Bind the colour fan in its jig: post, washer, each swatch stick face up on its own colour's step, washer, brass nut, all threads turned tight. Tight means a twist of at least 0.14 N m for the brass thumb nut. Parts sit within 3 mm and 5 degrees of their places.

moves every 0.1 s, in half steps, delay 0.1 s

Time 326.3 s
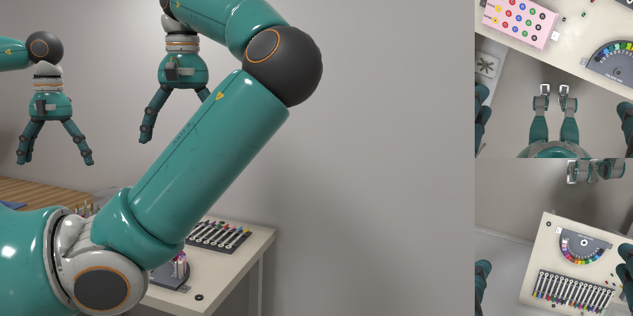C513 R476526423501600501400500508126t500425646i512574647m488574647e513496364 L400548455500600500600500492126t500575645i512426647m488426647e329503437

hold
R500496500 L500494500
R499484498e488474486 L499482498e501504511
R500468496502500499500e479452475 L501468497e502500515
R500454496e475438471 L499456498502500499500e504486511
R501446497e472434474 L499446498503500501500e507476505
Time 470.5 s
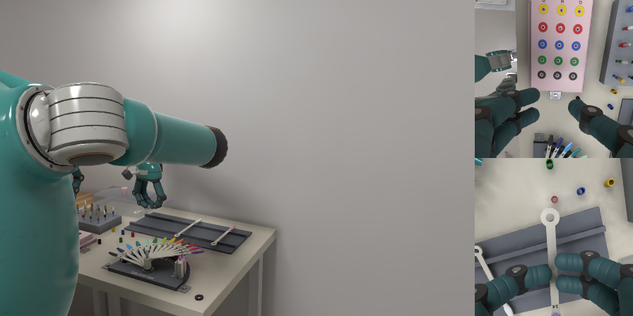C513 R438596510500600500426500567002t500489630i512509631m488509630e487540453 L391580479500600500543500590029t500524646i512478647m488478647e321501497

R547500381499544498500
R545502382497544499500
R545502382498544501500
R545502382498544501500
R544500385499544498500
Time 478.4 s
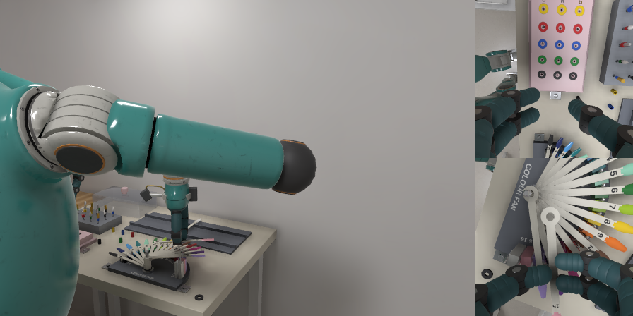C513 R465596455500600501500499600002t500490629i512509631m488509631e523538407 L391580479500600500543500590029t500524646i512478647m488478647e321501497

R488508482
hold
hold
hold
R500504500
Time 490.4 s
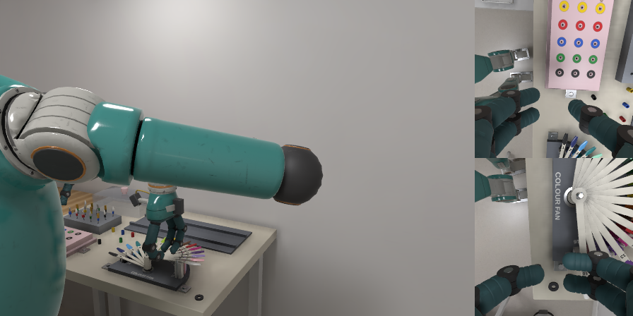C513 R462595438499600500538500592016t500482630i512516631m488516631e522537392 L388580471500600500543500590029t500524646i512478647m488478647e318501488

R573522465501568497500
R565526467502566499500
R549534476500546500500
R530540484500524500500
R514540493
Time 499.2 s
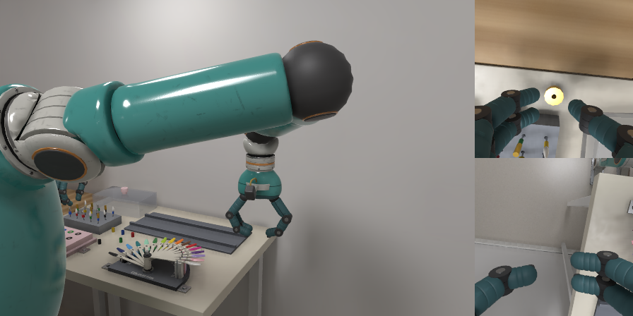C513 R512582438500600500404500527030t500476630i512523631m488523630e523501368 L369603540500600500536500593029t500524646i512478647m488478647e319521490

L504528502500480500500
L502526499
L500522500500498500500
L500516500
L500508500
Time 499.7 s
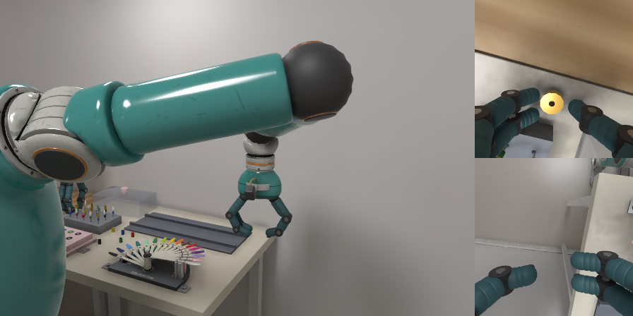C513 R512582438500600500404500527030t500476630i512523631m488523630e523501368 L370610540500600500522500598029t500524646i512478647m488478647e321525490

hold
hold
Lt500494500i500505500m500505500
hold
Lt500494500i500505500m500505500
Lt500494500i500505500m500505500
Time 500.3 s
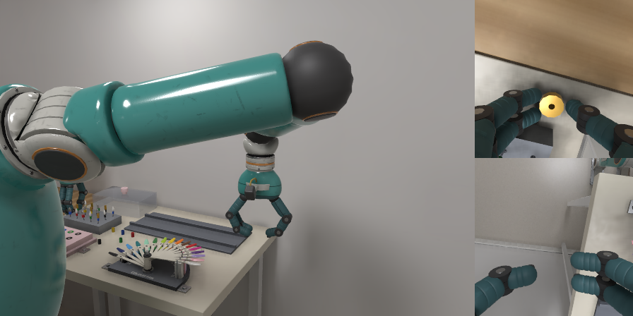C513 R512582438500600500404500527030t500476630i512523631m488523630e523500368 L370611540500600500522500597022t500520646i512481647m488481647e322526490

Lt500499500i500505500m500501500
Lt500498499i500501499m500502499
Lt500494497i500503498m500504498
Lt500490496i500505498m500506498
L500492500t500491497
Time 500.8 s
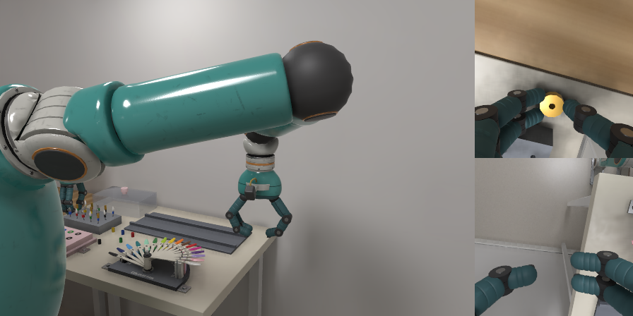C513 R512582438500600500404500527030t500476630i512523631m488523630e523501368 L370611540500600500522500597018t500517646i512483646m488482647e322526490

L500470500500504500500i500506498m500506498
L503446498500510500500
L508426490500514500500i500507498
L522424473500520500500
L548444446500524500500m500507498
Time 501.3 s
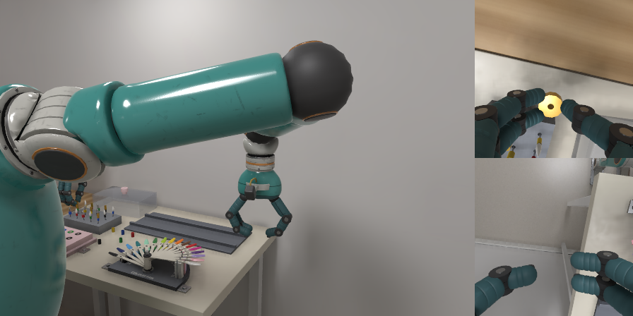C513 R512582438500600500404500527030t500476630i512523631m488523630e523500368 L371603539500600500527500596016t500516645i512483646m488483646e319520490

L569472421498524501500
L579488410498524501500
L582496405500524500500
L582500405499524498500
L582500405500522500500e551492504
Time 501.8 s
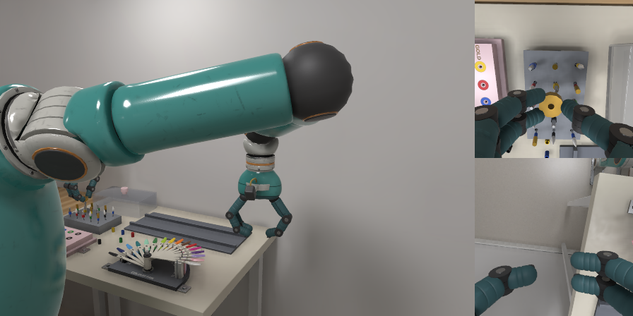C513 R512582438500600500404500527030t500476630i512523631m488523630e523501368 L389592519500600501549500587015t500516645i512483646m488483646e322513490

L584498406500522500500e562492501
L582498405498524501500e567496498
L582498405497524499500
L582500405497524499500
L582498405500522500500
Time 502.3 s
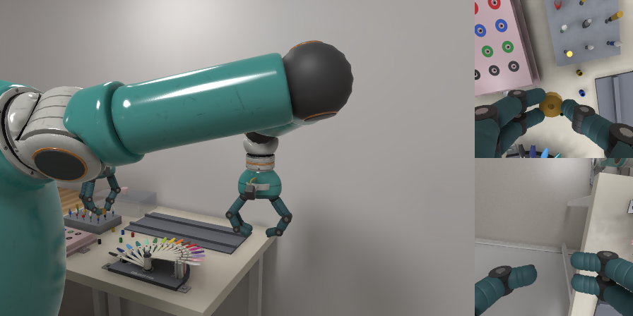C513 R512582438500600500404500527030t500476630i512523631m488523630e523500368 L411592493500600500567500574015t500516645i512484646m488483646e339512490

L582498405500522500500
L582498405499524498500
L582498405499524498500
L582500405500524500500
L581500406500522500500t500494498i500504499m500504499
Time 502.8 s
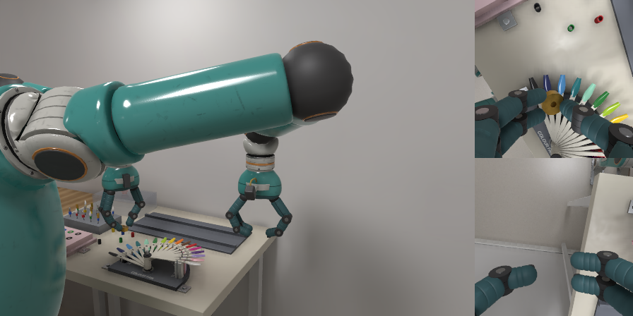C513 R512582438500600500404500527030t500476630i512523631m488523630e523501368 L431592469500600500580500560014t500515645i512484646m488484646e362514484

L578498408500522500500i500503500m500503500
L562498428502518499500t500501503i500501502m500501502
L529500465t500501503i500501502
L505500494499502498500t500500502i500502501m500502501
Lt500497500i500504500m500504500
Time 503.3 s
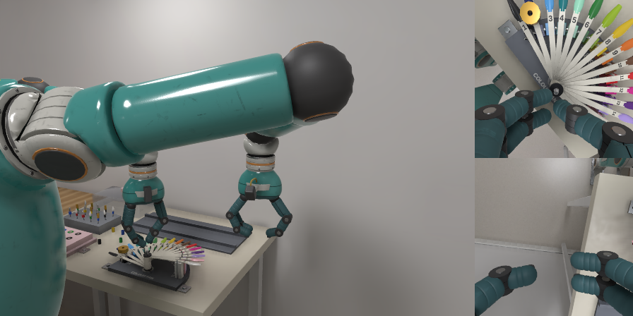C513 R512582438500600500404500527030t500476630i512523631m488523630e523501368 L450591447499600501590500544001t500508644i512490646m488490646e382515472

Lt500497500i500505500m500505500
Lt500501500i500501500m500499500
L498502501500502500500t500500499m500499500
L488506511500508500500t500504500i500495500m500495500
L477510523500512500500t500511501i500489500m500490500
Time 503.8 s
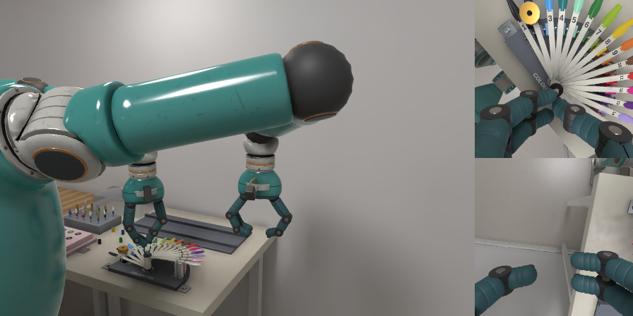C513 R512582438500600500404500527030t500476630i512523631m488523630e523500368 L449591447500600500590500543000t500507645i512494647m488493646e381515473

L467514533500518500500t500515501i500486500m500487500
L460516537500524500500
L456518542500528500500t500507500
L455518543500528500500i500497500
L458518538501524502500
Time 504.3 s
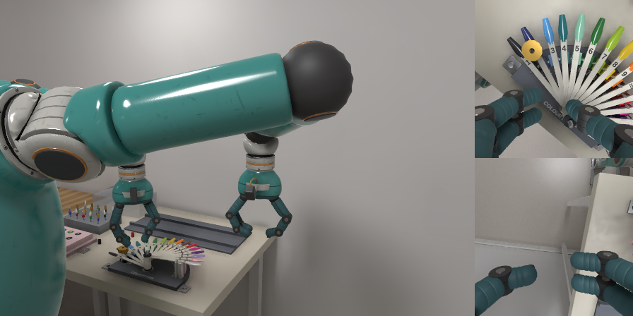C513 R512582438500600500404500527030t500476630i512523631m488523630e523500368 L442595454500600500596500528023t500521646i512480646m488480646e372517479

L467514533501520502500
L475510524500516500500
L481508518500510500500
L490504510
L498502504498502501500
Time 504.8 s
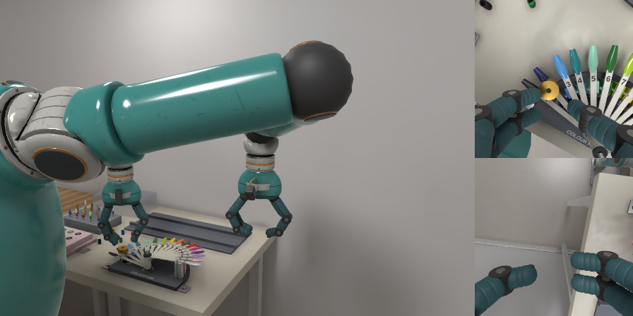C513 R512582438500600500404500527030t500476630i512523631m488523630e523500368 L432599464500600500600500509027t500523646i512479647m488479646e363518483

L502500499
L502500499500500500500
L500500500
L498506501500494500500
L498510501500490500500
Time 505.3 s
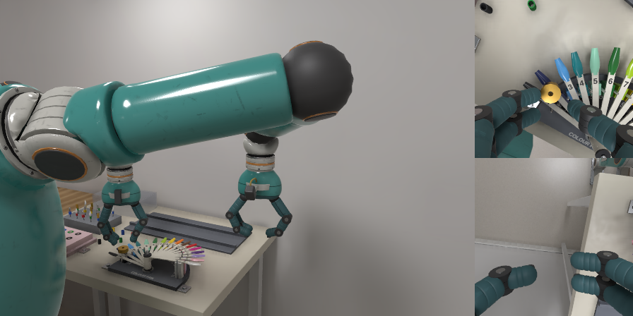C513 R512582438500600500404500527030t500476630i512523631m488523630e523500368 L432599464500600500600500508027t500523646i512479647m488479646e363518484

L499512503500488500500
L499510503500488500500
L498510501500488500500
L498512501
L499512503500496500500
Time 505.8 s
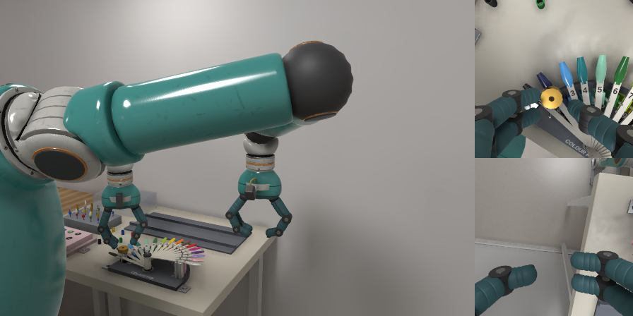C513 R512582438500600500404500527030t500476630i512523631m488523630e523501368 L431602464500600500598500518027t500523646i512479647m488479646e363520484

L501512502
L500510500
L500508500
L500508500
L500506500
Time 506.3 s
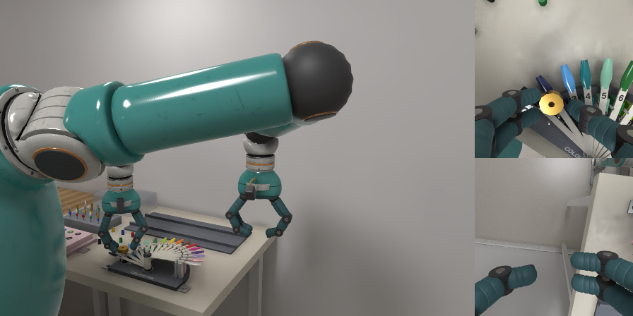C513 R512582438500600500404500527030t500476630i512523631m488523630e523500368 L431605465500600500598500520027t500523646i512479647m488479646e363522483

L500504500
L500500500
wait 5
L498500501
L497500502t500496500i500504500m500504500
Lt500495500i500505500
Lt500495500i500505500m500505500
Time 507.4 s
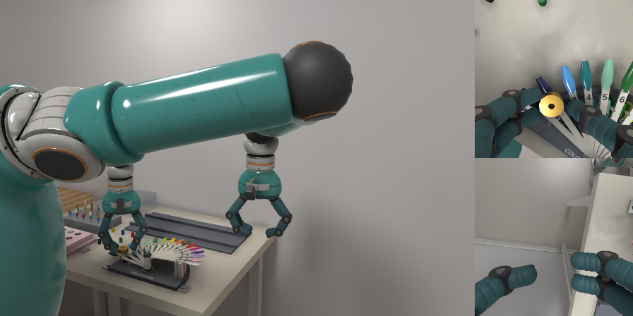C513 R512582438500600500404500527030t500476630i512523631m488523630e523500368 L431605465500600500598500520026t500522646i512479647m488479646e363522483

Lt500495500i500505500m500505500
Lt500499500i500505500m500502500
Lt500498499i500501499
Lt500494497i500503498m500503498
Lt500491497i500505498m500506498
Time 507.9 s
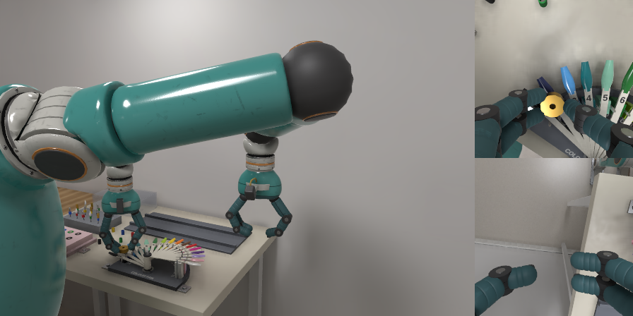C513 R512582438500600500404500527030t500476630i512523631m488523630e523500368 L431605465500600500598500520018t500518646i512484647m488483647e363522483

Lt500491497i500506498
L500496500m500506498
L500490500i500507498m500507498
L500482500
L500480500
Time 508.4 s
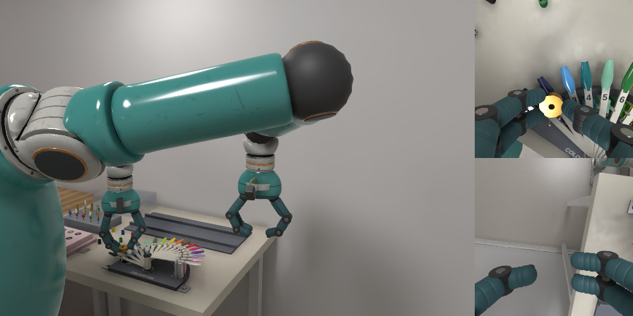C513 R512582438500600500404500527030t500476630i512523631m488523630e523500368 L431604465500600500598500520016t500516645i512484646m488483647e363521484

L500486500
hold
hold
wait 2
L502496499
L505484494
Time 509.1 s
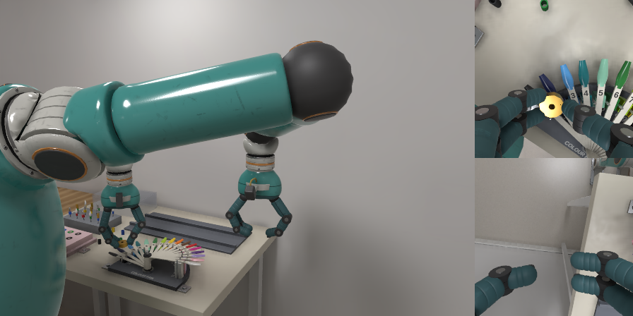C513 R512582438500600500404500527030t500476630i512523631m488523630e523500368 L431601465500600500598500520016t500517645i512484646m488484647e362520484

L515472483
L538472460
L561474436
L572474424
L570476425
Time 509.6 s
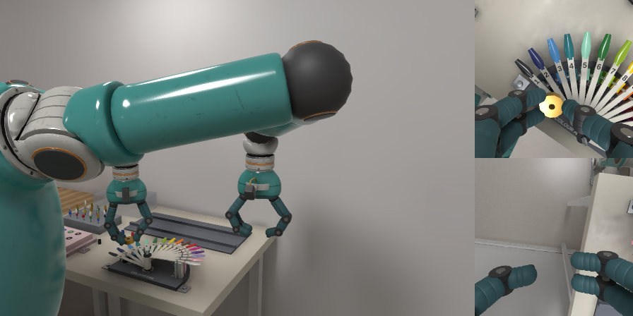C513 R512582438500600500404500527030t500476630i512523631m488523630e523501368 L437596459500600500598500520016t500517645i512484646m488484647e370517480

L552488442
L531500464
L514502485
L505500497
hold
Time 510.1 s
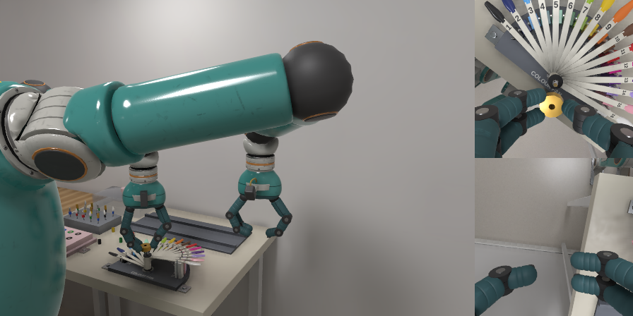C513 R512582438500600500404500527030t500476630i512523631m488523630e523501368 L451593444500600500598500520016t500517645i512484646m488484647e383517471

hold
L507500503502454499500
L512500506502408499500
L514500510500390500500
L511500512499388498500
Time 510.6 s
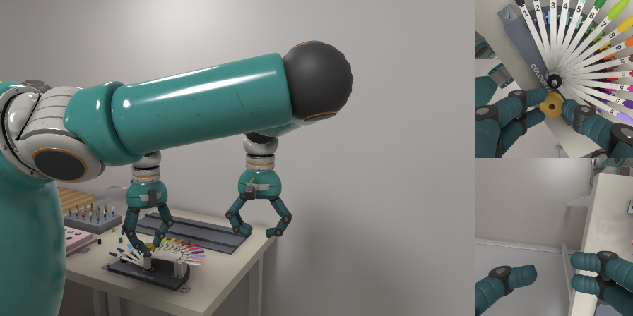C513 R512582438500600500404500527030t500476630i512523631m488523630e523500368 L452593445500600500581500559016t500517645i512484646m488484647e384517470

L507500514501386497500
L504500517502386499500
L502500518500388500500
L500500517500388500500
L494500516502388499500
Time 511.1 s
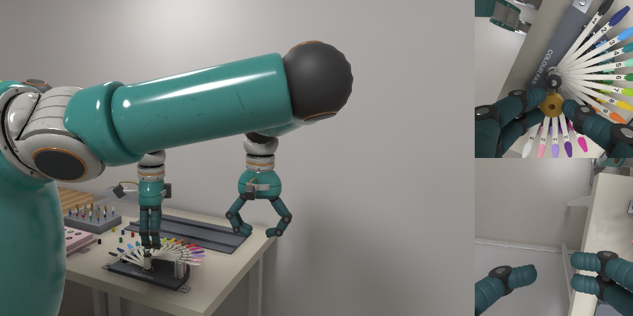C513 R512582438500600500404500527030t500476630i512523631m488523630e523500368 L454593449500600500489500599016t500517645i512484646m488484647e384516470

L492498513502396499500
L495498506500434500500
L498500501
L500500500500496500500
hold
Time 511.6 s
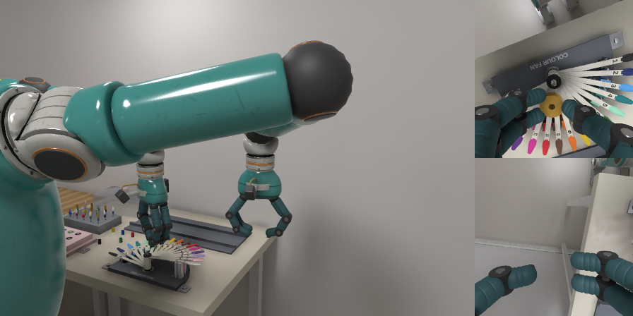C513 R512582438500600500404500527030t500476630i512523631m488523630e523500368 L453593451500600500434499575016t500517645i512484646m488484647e383515471

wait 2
L497502499
L493504497499500498500
L491504494
L491502494499500498500
L493502493
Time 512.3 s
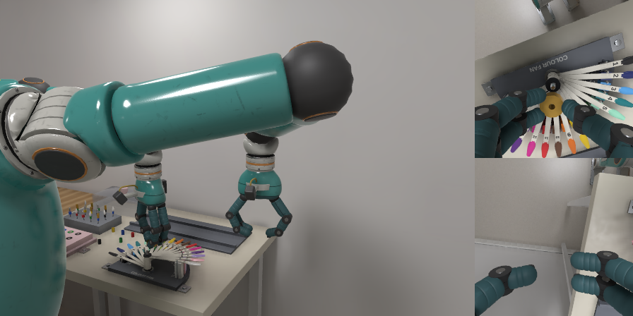C513 R512582438500600500404500527030t500476630i512523631m488523630e523500368 L452593450501600500434500575016t500517645i512484646m488484647e382515472

L494504495499500498500
L494504495
L492504496497500499500
L493506497
L497508499
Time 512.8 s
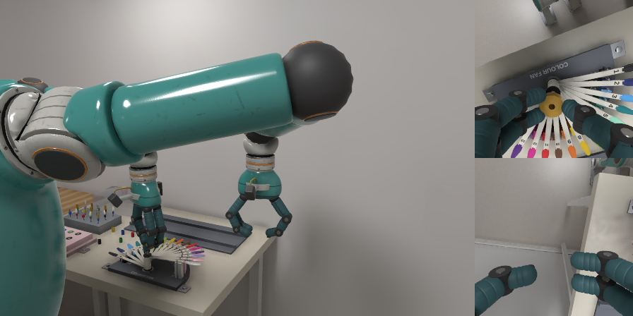C513 R512582438500600500404500527030t500476630i512523631m488523630e523500368 L450594449502600499434502575016t500517645i512484646m488484647e380516473

L500508500
L500506500
L500506500
L500508500
hold
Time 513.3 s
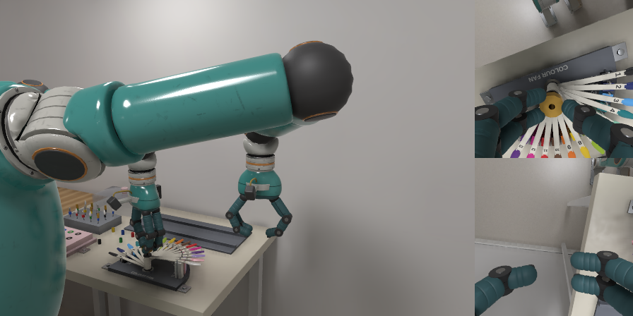C513 R512582438500600500404500527030t500476630i512523631m488523630e523500368 L449596448502600498434502575016t500517645i512484646m488484647e380517473

hold
L500502500500548500500
L500502500500596500500
L501502502500614500500
L503502501501616502500
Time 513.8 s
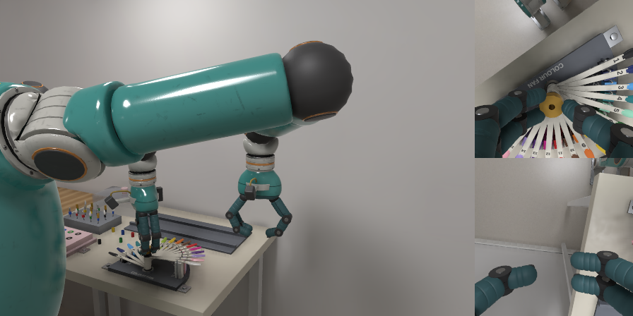C513 R512582438500600500404500527030t500476630i512523631m488523630e523501368 L449596448501600498463503593016t500517645i512484646m488484646e380518473

L503502501501618502500
L502502499498618501500
L502502499498618501500
L502502499500618500500
L502502499501618502500
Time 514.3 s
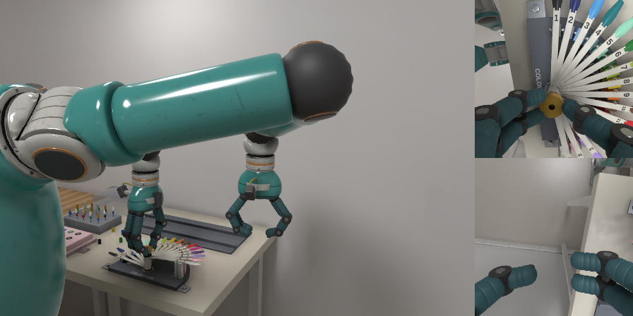C513 R512582438500600500404500527030t500476630i512523631m488523630e523501368 L450597448499600497564503577016t500517645i512484646m488484646e382519472

L501502497501616502500
L501502497500618500500
L501502497498618501500
L499502498499618503500
L498500497500618500500
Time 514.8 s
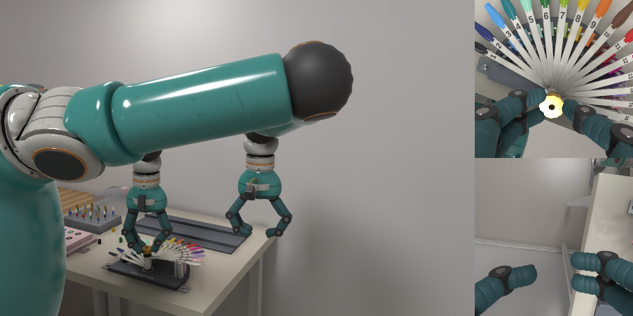C513 R512582438500600500404500527030t500476630i512523631m488523630e523501368 L450597448497600500598503480016t500517645i512484646m488484646e383519471

L498502497500618500500
L499502498500616500500
L497502499501616502500
L497502499499616503500
L497502499499616503500
